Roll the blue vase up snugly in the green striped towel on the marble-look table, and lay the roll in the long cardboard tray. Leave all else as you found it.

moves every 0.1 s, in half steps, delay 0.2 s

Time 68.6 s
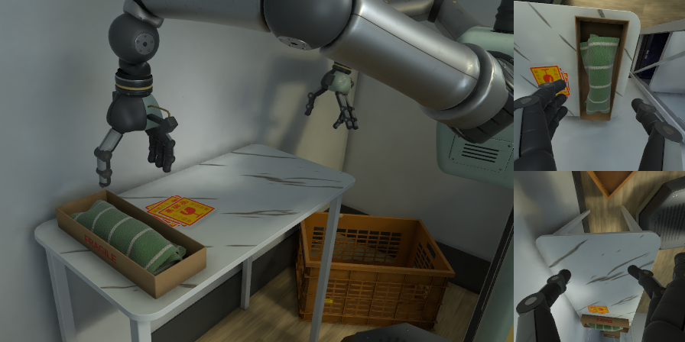C526 R557597555474596491575514435087t500447645i523602629m500551647r477603629e644513589 L448588419492599507437500423100t500559645i523443647m500442647r477442647e515511374

done
